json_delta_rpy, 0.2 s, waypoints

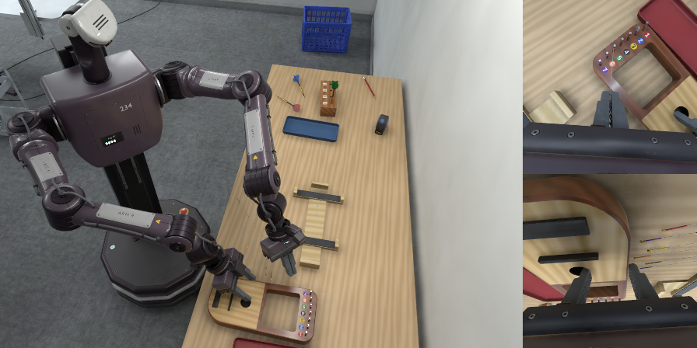R 682 107 837, 41 40 -82, -71 70 -2, 54. L 726 220 887, 49 0 -87, 1 -100 0, 1. Camera 1104 -138 1879, -55 37 -75, 56 83 1

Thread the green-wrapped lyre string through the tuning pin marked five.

{"right": {"position": {"x": -1.0, "y": 0.4, "z": -4.9}, "rotation": {"roll": 0.0, "pitch": 0.6, "yaw": 0.8}, "grip": 0.40}, "left": {"position": {"x": 5.8, "y": -3.3, "z": -22.6}, "rotation": {"roll": 0.1, "pitch": -0.1, "yaw": 0.1}, "grip": 0.04}}
